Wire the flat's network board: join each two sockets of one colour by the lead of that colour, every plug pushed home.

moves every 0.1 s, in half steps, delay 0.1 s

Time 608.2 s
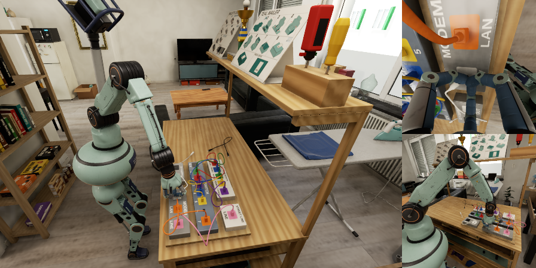C530 R477680409513599511408508538000t500488634i502501631m493508634e434544435

Rt500507499m504494499
Rt500507495i495498497m508493493
Rt500514488i485491486m518488483
Rt500516486i481490482m521487479
Rt500509491i489494488m513493487
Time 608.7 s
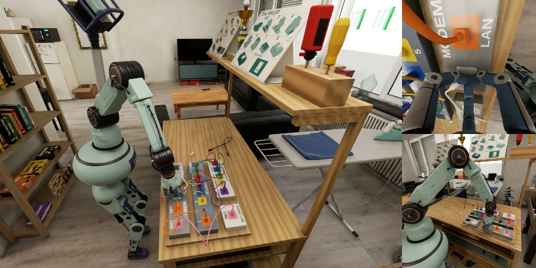C530 R477680409513599511408508538000t500492633i505502632m494502633e434544435

Rt500497497i503502497m499501496
Rt500489500i512507500m490506500
Rt500489501i512507502m489506501
hold
Ri504502501m496503501
Rt500500499
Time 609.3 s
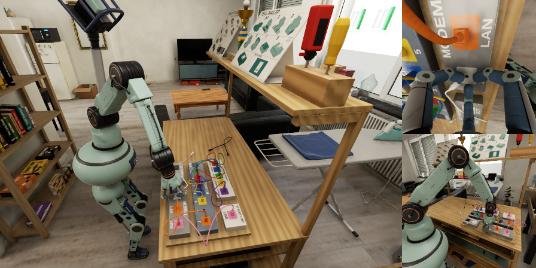C530 R477680409513599511408508538021t500481633i516509633m484508632e434544435

R500498500t500501500
R502492501495500505500
R504486501492498510500i499500500m501500500
R505482503491498512500
R505482503491498512500
